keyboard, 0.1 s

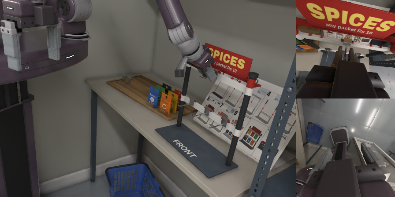R -228 182 563, 1 100 0, -48 1 -88, 94. L 249 290 897, 61 69 39, 53 1 -85, 22. Base. Camera 601, 4 41 91, 99 -10 0

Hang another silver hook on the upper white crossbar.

L> a6 r8 s2
